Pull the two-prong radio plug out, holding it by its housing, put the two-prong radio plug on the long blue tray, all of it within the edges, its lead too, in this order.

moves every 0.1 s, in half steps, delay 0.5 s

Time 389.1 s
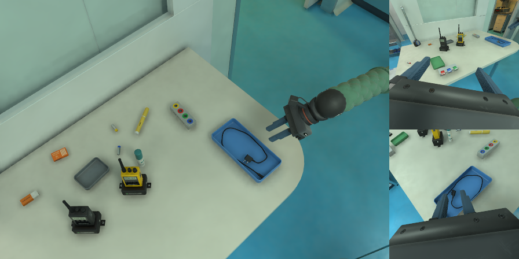C559 R562757401427567491488500599030e702768468 L470739225475524594594527519110e582797138

hold
R504498502
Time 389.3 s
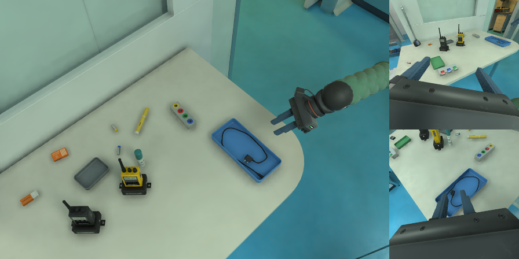C559 R565752403426567491488500599030e704764469 L470739225475524594594527519110e582797138

hold
hold
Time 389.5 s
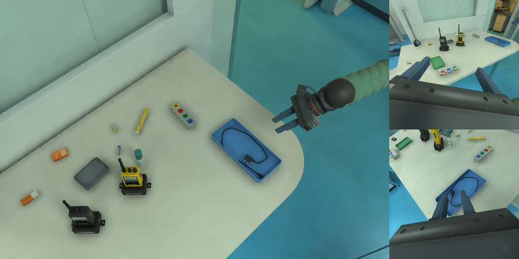C559 R565750403426567491488500599030e704763470 L470739225475524594594527519110e581797138

hold
hold
hold
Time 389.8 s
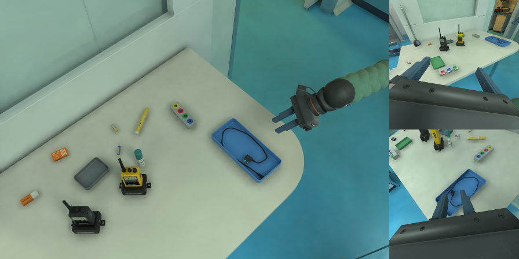C559 R565750403426567491488500599030e704764470 L470739225475524594594527519110e581797138

hold
hold
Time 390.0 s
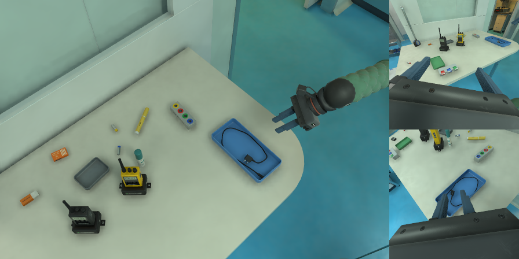C559 R565750404426567491488500599030e704763470 L470739225475524594594527519110e581797138

hold
hold
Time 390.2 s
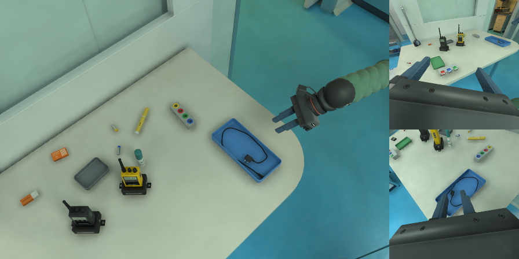C559 R565750404426567491488500599030e704763470 L470739225475524594594527519110e581797138

hold
hold
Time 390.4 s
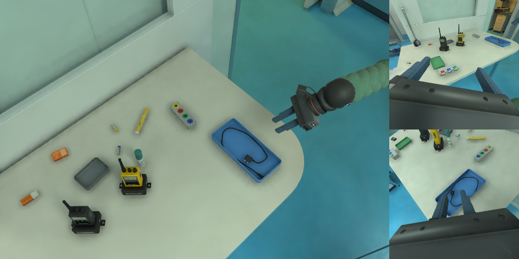C559 R565751404426567491488500599030e704763470 L470739225475524594594527519110e581797138

hold
hold
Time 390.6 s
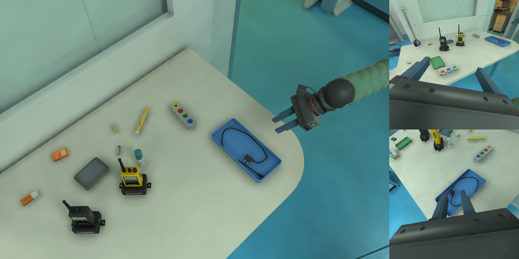C559 R565751404426567491488500599030e704763470 L470739225475524594594527519110e581797138

done
